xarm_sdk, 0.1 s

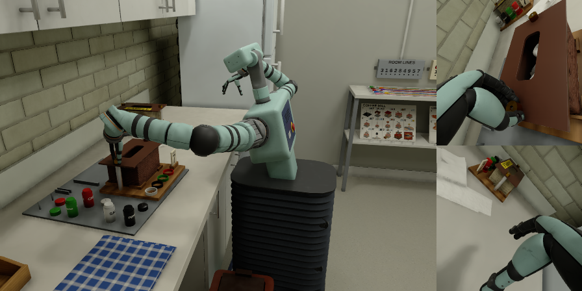R 326 -392 193, 0 0 -100, 100 0 0, 81, tips 13 -10 103, 18 89 104, 3 90 105. L 516 459 142, 0 0 -100, -74 68 0, 13, tips 14 -26 104, 20 -51 105, 5 -52 105. Base. Camera -150 1392 640, 28 -88 -38, -95 -30 -1
right.set_servo_cartesian([326.3, -391.7, 193.5, -179.9, 0.0, 90.0])
right.set_gripper_position(850)
right.move_thumb(12.6, -10.4, 103.3)
right.move_index(17.8, 89.0, 104.3)
right.move_middle(3.4, 89.6, 105.3)
left.set_servo_cartesian([515.9, 459.3, 142.0, 179.8, 0.1, -132.5])
left.set_gripper_position(137)
left.move_thumb(14.4, -25.8, 104.2)
left.move_index(19.8, -50.9, 105.0)
left.move_middle(5.1, -52.0, 105.3)
base.move(0.0, 0.0, 0.0)

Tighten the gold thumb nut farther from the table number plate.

right.set_servo_cartesian([326.6, -391.6, 193.3, -179.8, -0.1, 90.0])
right.move_thumb(12.6, -10.3, 103.3)
left.set_servo_cartesian([516.8, 459.7, 143.3, 179.9, 0.0, -132.7])
left.set_gripper_position(0)
left.move_thumb(12.5, -34.8, 101.2)
left.move_index(19.3, -47.4, 103.5)
left.move_middle(5.1, -48.0, 103.3)
base.move(0.1, 0.1, 0.0)
